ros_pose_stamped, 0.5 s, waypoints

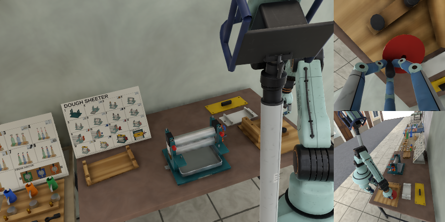R 470 -274 79, 4 6 -100, 88 46 6, 12, tips 0 -14 145, 13 8 147, -10 8 146. Base. Camera -491 597 978, 80 -21 -57, -31 -95 -10
pose: {position: {x: 0.4695, y: -0.2740, z: 0.0786}, orientation: {x: 0.517, y: 0.855, z: 0.035, w: 0.002}}
gripper: {position: 0.0125}
thumb: {thumb_x: 0.0000, thumb_y: -0.0145, thumb_z: 0.1454}
index: {index_x: 0.0127, index_y: 0.0080, index_z: 0.1466}
middle: {middle_x: -0.0104, middle_y: 0.0081, middle_z: 0.1459}
base: {forward: 0.0000, left: 0.0000, turn_left: 0.000}

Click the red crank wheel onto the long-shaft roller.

pose: {position: {x: 0.4764, y: -0.2705, z: 0.0808}, orientation: {x: 0.501, y: 0.866, z: 0.001, w: -0.004}}
gripper: {position: 0.0311}
thumb: {thumb_x: 0.0000, thumb_y: 0.0150, thumb_z: 0.1249}
index: {index_x: -0.0245, index_y: -0.0148, index_z: 0.1106}
middle: {middle_x: 0.0207, middle_y: -0.0165, middle_z: 0.1152}
